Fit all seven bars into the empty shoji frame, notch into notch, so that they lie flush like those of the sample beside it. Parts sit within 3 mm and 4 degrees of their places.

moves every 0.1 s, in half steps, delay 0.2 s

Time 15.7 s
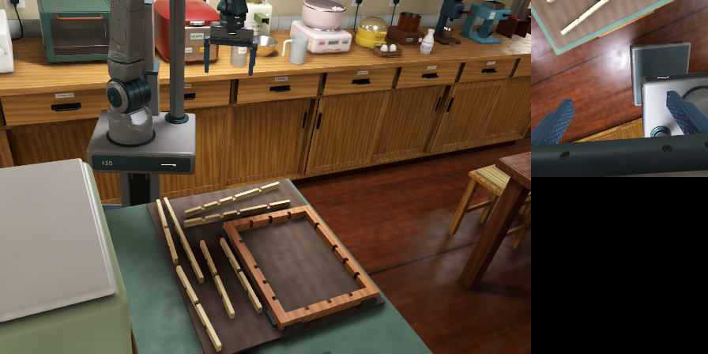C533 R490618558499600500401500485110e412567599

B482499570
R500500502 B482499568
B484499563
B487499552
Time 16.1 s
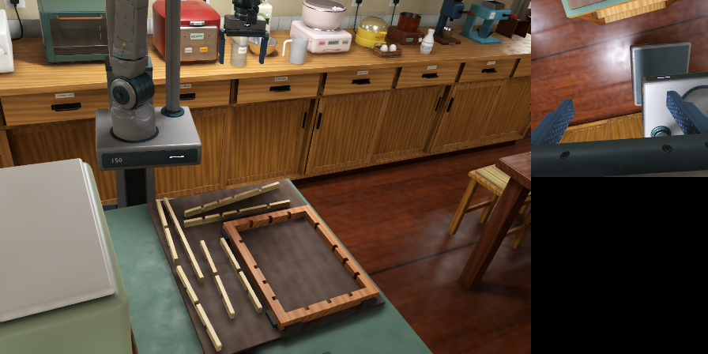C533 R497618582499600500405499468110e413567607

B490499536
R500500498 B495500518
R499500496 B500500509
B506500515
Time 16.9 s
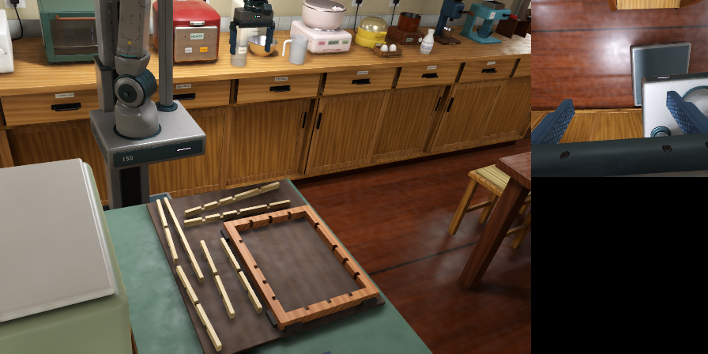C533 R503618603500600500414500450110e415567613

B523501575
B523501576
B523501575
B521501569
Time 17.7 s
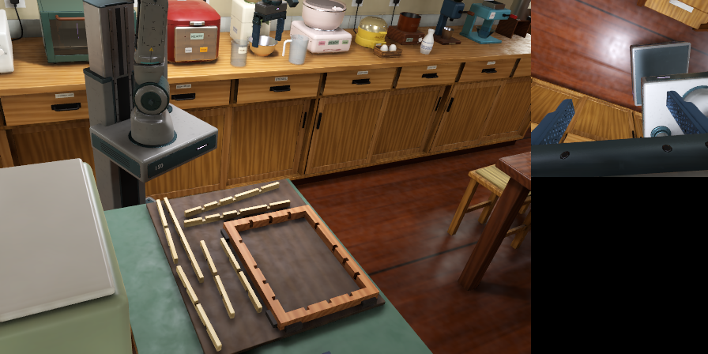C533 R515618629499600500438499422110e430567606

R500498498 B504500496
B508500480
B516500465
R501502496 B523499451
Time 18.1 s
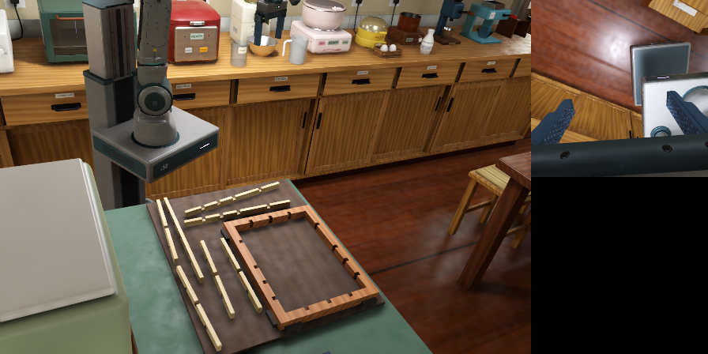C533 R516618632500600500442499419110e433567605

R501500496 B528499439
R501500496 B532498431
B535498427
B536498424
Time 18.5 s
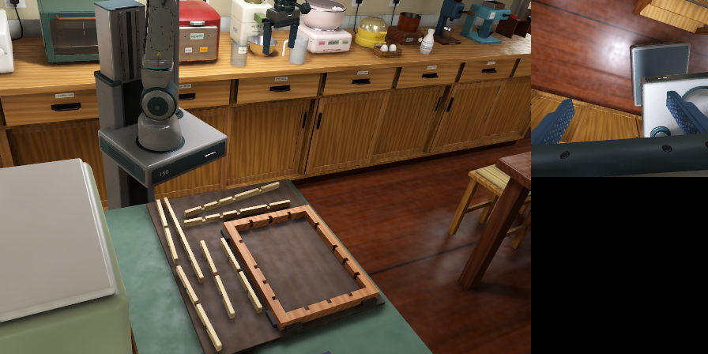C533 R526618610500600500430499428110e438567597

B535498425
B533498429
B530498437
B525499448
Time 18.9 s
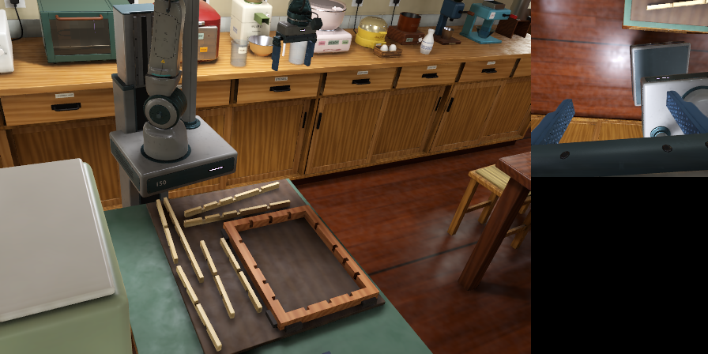C533 R533618581499600500418499443110e445567583

B519499461
B512500477
B505500491
R501500504
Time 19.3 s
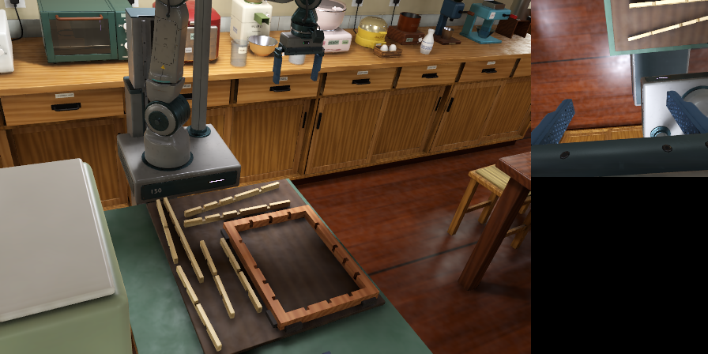C533 R535618554499600500410500457110e449567571

hold
hold
hold
hold
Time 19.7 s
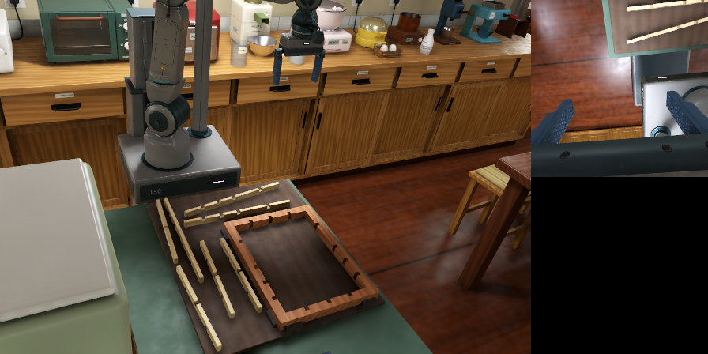C533 R535618553499600500409499458110e449567570

R484504483500510500500
R467514465500522500500
R449534448500536500500
R441558440500548500460
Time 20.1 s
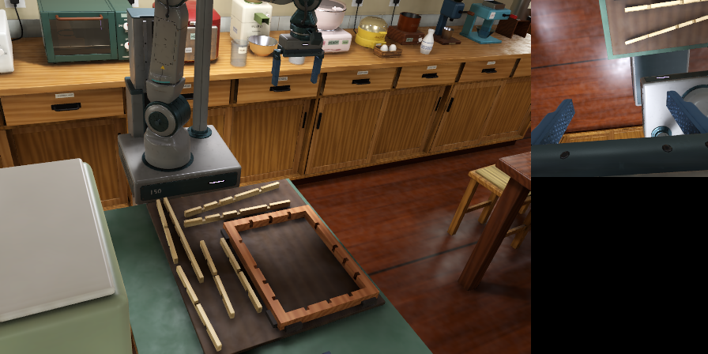C533 R535619552499600500408499460110e448567570

R440580438500554500460
R445594441500556500460
R450604446500558500460
R454608451500558500468
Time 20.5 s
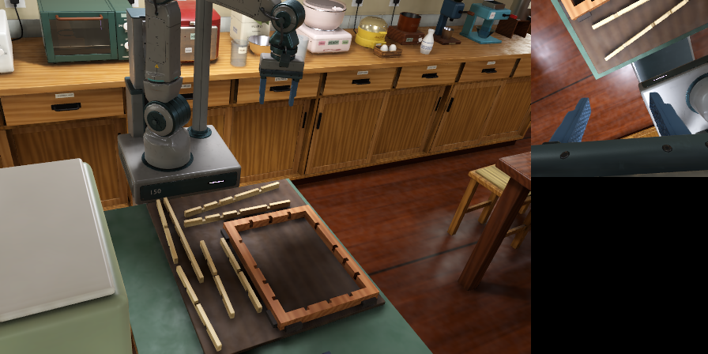C533 R522632539500600500400500496057e441567572

R456610455500558500500
R459612456498558500500
R459614458498558500500
R462614460498556500500
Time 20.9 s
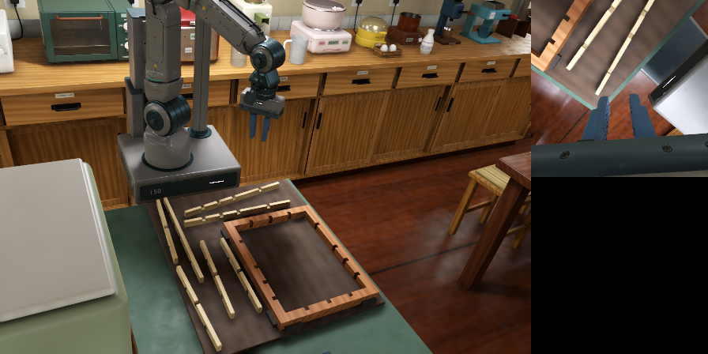C533 R512655528500600501407499537024e441567572

R465608463500554500500
R469598466500550498500
R475576473498538499500
R481554482498526500500
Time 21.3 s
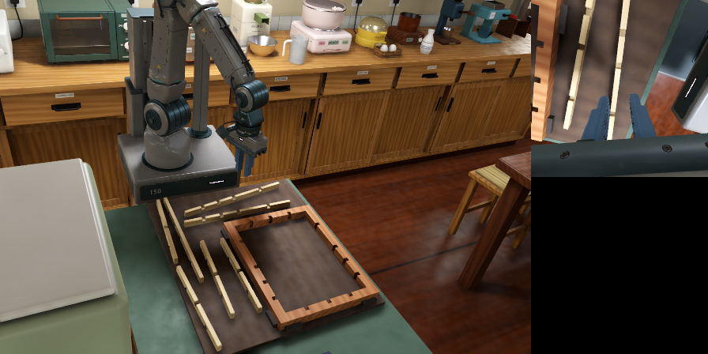C533 R505679520499600501429499571024e449567566

R490528492500514500500
hold
hold
hold
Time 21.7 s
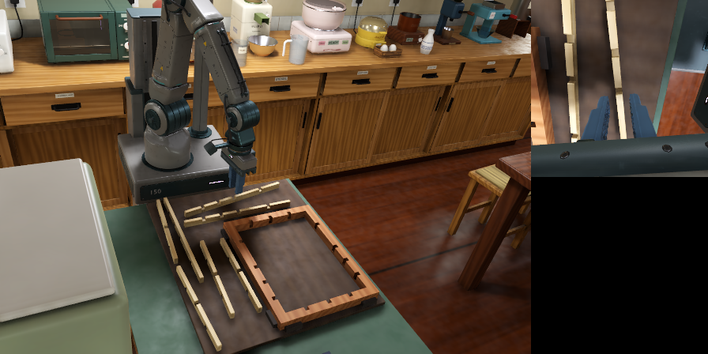C533 R501689517500600501442499582024e455568560

R502518500498500500500
R502534500
R502538500
R500530500
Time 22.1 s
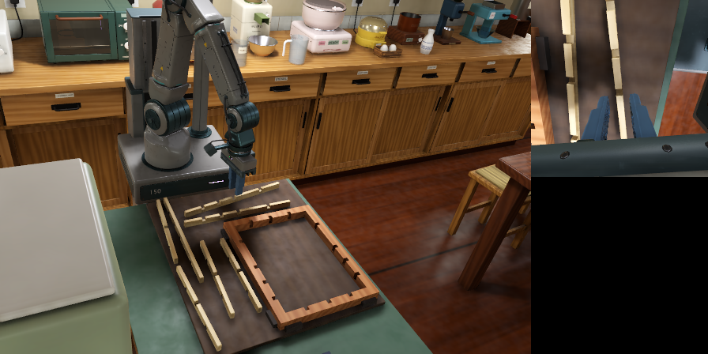C533 R501691517500600500442500582024e456568560

R500524500
R500518498500498500477
hold
R500502500
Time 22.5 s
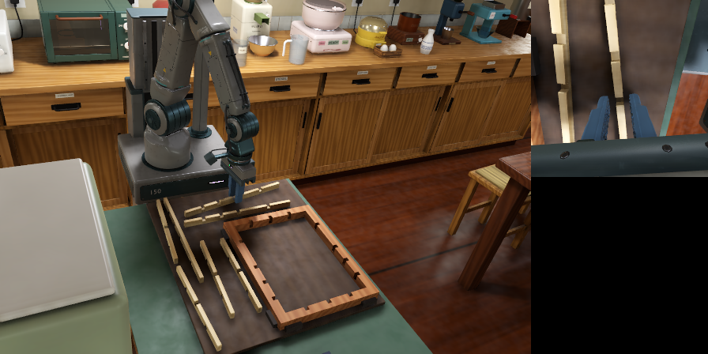C533 R502697517500600500442500582021e461570556

hold
R500498500
R500474500
R503450497
R517444484500488500500
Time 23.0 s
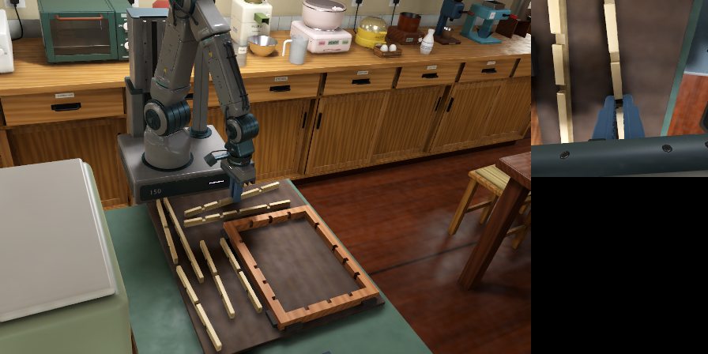C533 R502697517499600500442500581008e462570556

R533456467500474500500
R557476445500458502500
R574490431500444500500
R588500420500436500500
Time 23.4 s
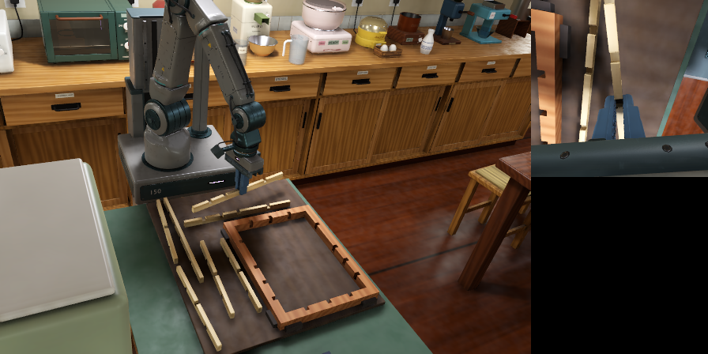C533 R507687512500600500432500573008e458569558

R591500417498432500500
R593500414497432497500
R595500414499432494500
R595500414498432492500
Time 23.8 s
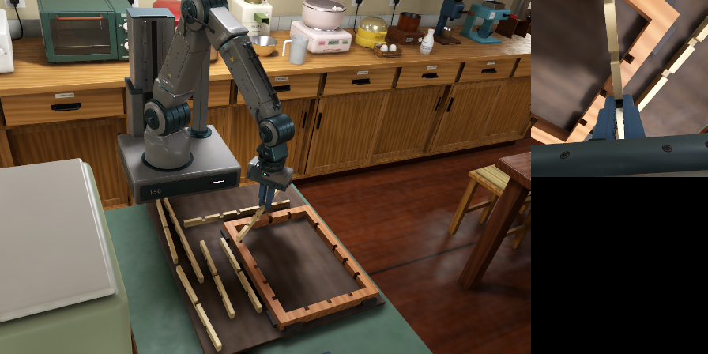C533 R525686496499600500406499535008e471574546

R593500416498432492500
R588504422500434492500
R580510428501440494500
R564514442501454494500
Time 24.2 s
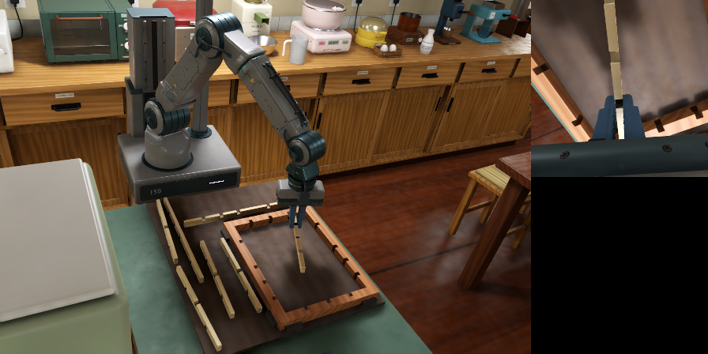C533 R545686479504600501401504486008e482585531

R546514460501468494500
R522508480501482496500
R507502494
R500498500500500498500
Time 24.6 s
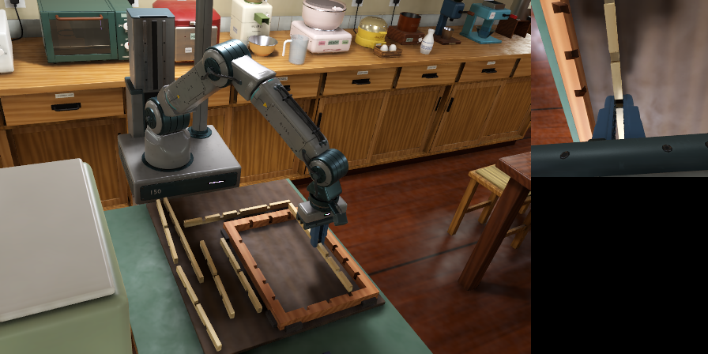C533 R556689469507600503409508459008e489597519

hold
hold
R500506502
R499514504
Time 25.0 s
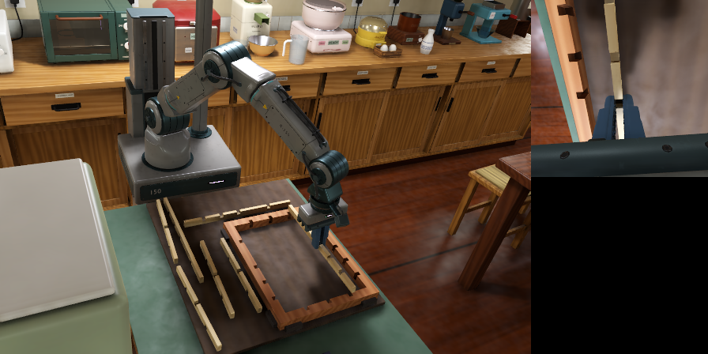C533 R557689468509600504410510456008e489597518

R499516504
R500512500
R499508496
R499504494
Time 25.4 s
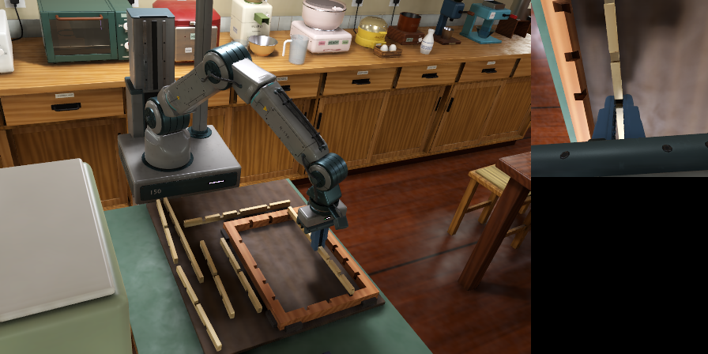C533 R557692468509600504410509457008e489598518

R495502495
R493502497500500502500
R496506501496500509500
R500510502492500518500
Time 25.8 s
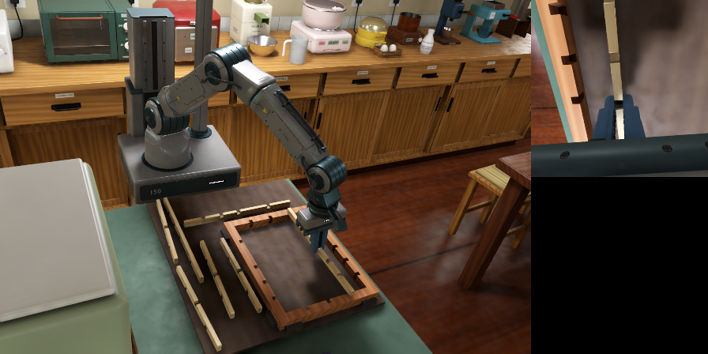C533 R557693468509600504410509457008e489598517

R505516503493498516500
R502516501
R500514500
R500512500
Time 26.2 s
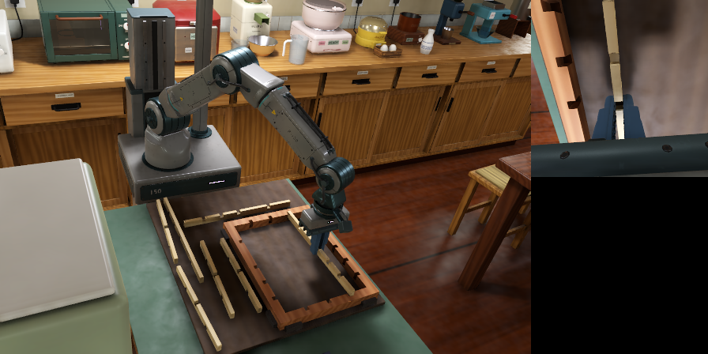C533 R557695468499600500410499456008e494601518

R500508500
hold
hold
R500474500
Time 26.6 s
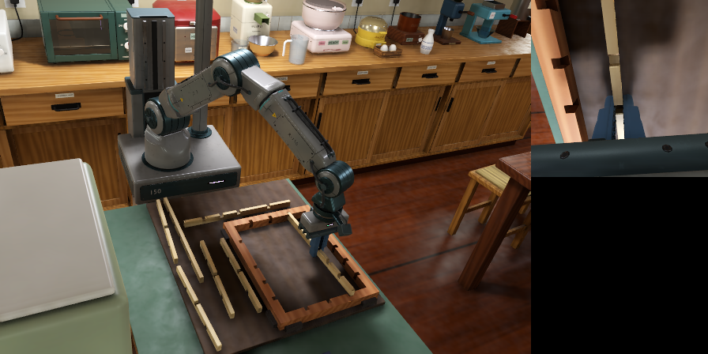C533 R557697468499600500410500456008e494601518

R500452500500502498500
R500454502504502489500
R501478504508500482500
R500494502507500486500
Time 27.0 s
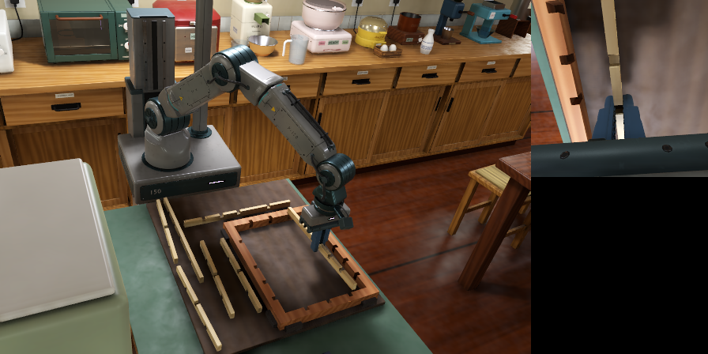C533 R557691468501600500410501457008e493600519

hold
hold
hold
R510516506503498514500
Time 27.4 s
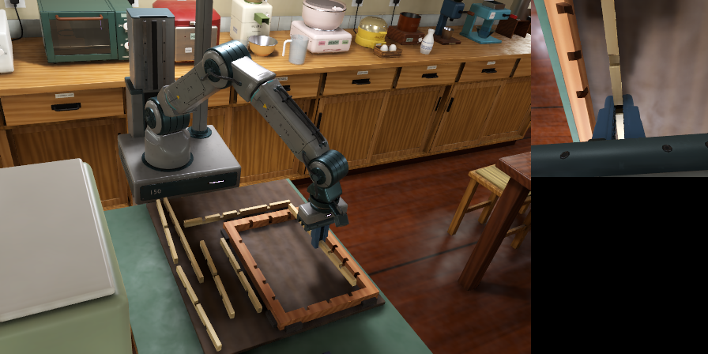C533 R557689468509600504410509457008e489597518

R519532510504498524500
R520534508503500520500
R507518503500500508514
hold
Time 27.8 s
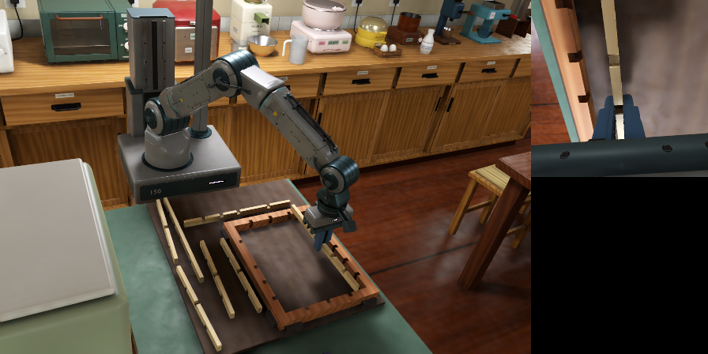C533 R560694470498600506410501456008e494602517

hold
hold
R500498500
R500488498495500495500
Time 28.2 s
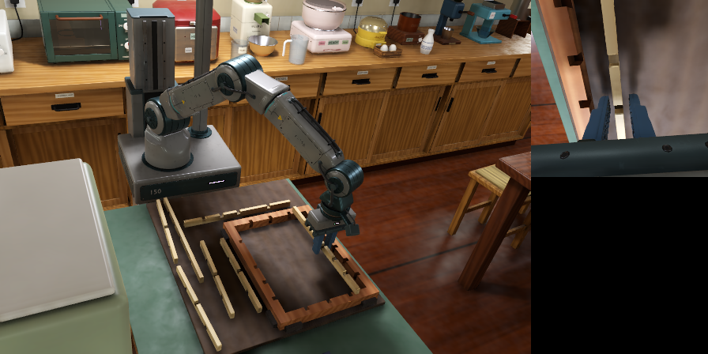C533 R560695470496600506410499456022e497604517

R501480496488502493478
R500482498
hold
hold
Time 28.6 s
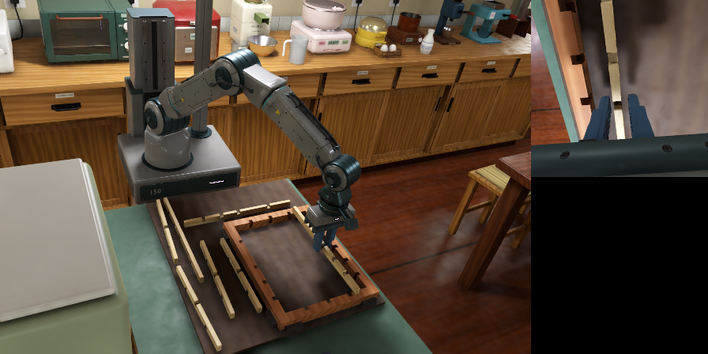C533 R560693469499600502410500457020e495602519

R500498498
R498494499503500495500
R493490497504500489500
R486490495505500486500
